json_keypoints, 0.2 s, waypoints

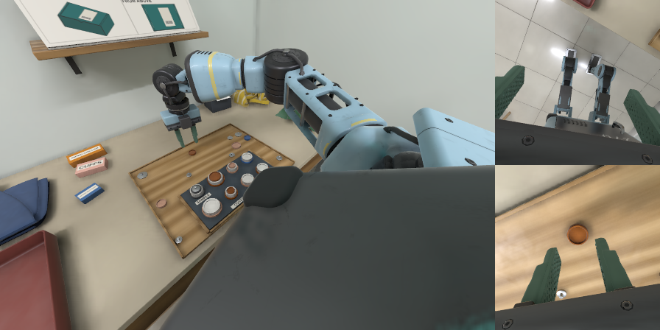R 610 -380 69, 0 1 -100, -42 -91 -1, 39. L 345 122 320, 0 0 -100, 0 -100 0, 110. Base. Head -60 45. Camera 179 -70 437, 36 -61 -71, -86 -51 0
{"right": {"points": [610.1, -381.5, 189.4, 622.7, -353.0, 69.8, 597.6, -406.7, 69.1]}, "left": {"points": [344.7, 122.5, 440.2, 344.9, 57.4, 320.2, 344.8, 187.4, 320.1]}, "base": [0.0, 0.0, 0.000], "head": [-1.039, 0.790]}

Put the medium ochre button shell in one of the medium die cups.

{"right": {"points": [609.9, -381.9, 186.4, 622.9, -353.9, 66.7, 597.8, -407.6, 66.1]}, "left": {"points": [344.5, 122.5, 440.0, 344.7, 57.4, 320.1, 344.6, 187.4, 320.0]}, "head": [-1.039, 0.788]}
